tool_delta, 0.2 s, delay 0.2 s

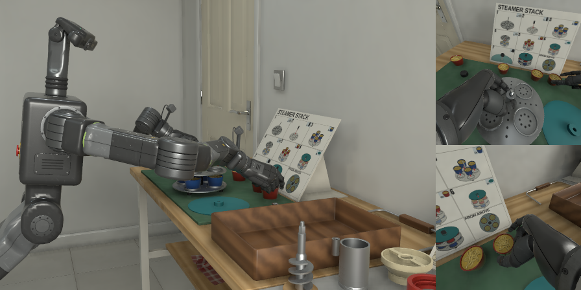R 165 388 1465, 25 72 65, 93 0 -37, 44, tips 15 6 124, 15 87 125, 6 43 74, -10 40 66, -22 39 59. L -68 330 1588, 50 76 -42, -63 -1 -78, 7, tips 18 -32 124, 15 -63 124, 6 -45 62, -10 -43 56, -22 -42 51. Base. Camera 443, 0 17 99, 100 0 0

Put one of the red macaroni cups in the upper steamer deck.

R497500514500500500484t500512500i500490500m500500500r500500500l500500500 L494500507500500500499t500501500i500499500m500500500r500500500l501500500 B500500500
